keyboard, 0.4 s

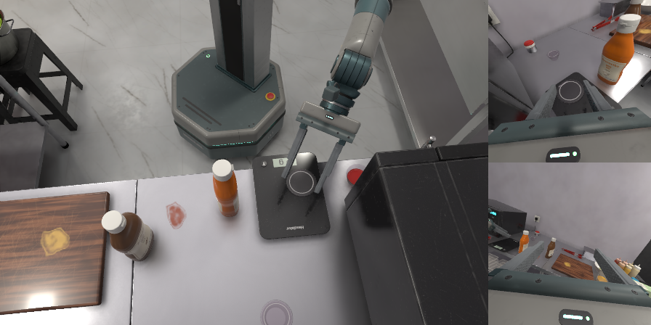R -493 462 677, 25 7 -97, -94 -20 -26, 128. L 112 742 315, -38 57 -73, -88 0 47, 68. Camera 1650, -2 90 44, 100 3 0

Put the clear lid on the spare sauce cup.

L> d81 f13 w48 q11 x3
